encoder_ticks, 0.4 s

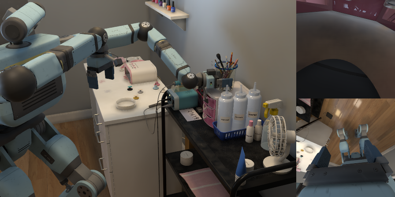R joints 107 10 -85 105 -72 93 -84, 429 59 338, 0 0 -100, 0 -100 0, 94. L joints 98 54 -121 87 -4 -67 -64, 780 547 222, 82 57 0, -57 82 0, 87. Torso joints 245. Camera 1199 -919 840, -45 78 -43, 87 48 -4
3265,2166,1078,3239,1231,3107,1087,94,3160,2661,673,3033,1999,1285,1325,87,245

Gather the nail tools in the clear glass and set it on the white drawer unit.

3265,2165,1077,3238,1230,3107,1086,94,3151,2658,674,3027,1994,1286,1332,77,245
